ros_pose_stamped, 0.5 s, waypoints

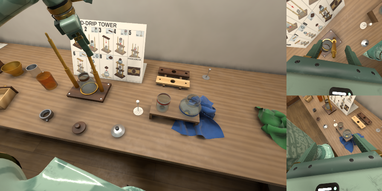R 361 -186 1222, 19 72 -67, 97 -26 0, 110. L 504 383 1068, 20 -13 -97, -73 -69 -6, 69. Base. Camera 152 27 1331, 59 22 -78, 35 -94 0
right_pose: {position: {x: 0.3609, y: -0.1856, z: 1.2220}, orientation: {x: -0.727, y: -0.555, z: -0.321, w: 0.248}}
right_gripper: {position: 0.1100}
left_pose: {position: {x: 0.5036, y: 0.3832, z: 1.0677}, orientation: {x: 0.911, y: -0.396, z: 0.117, w: 0.020}}
left_gripper: {position: 0.0692}
base: {forward: 0.0000, left: 0.0000, turn_left: 0.000}

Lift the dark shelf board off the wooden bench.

right_pose: {position: {x: 0.3610, y: -0.1862, z: 1.2219}, orientation: {x: -0.726, y: -0.555, z: -0.321, w: 0.248}}
left_pose: {position: {x: 0.5036, y: 0.3825, z: 1.0679}, orientation: {x: 0.911, y: -0.396, z: 0.116, w: 0.019}}
base: {forward: 0.0515, left: -0.0206, turn_left: -0.231}
